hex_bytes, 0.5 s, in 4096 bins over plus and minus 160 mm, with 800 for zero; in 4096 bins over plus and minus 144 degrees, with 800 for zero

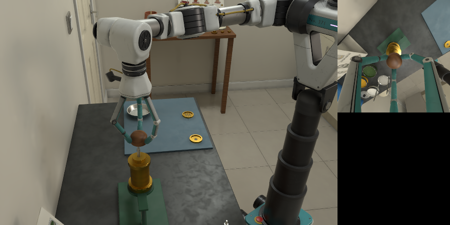R -83 544 731, 0 100 0, 88 0 48, 39, tips 0 -25 197, 23 14 198, -22 14 199. Base. Camera 831, 0 53 85, 100 0 0

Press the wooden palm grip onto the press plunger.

80B80583E800800800BEA8007F280D800800800800800800800800800
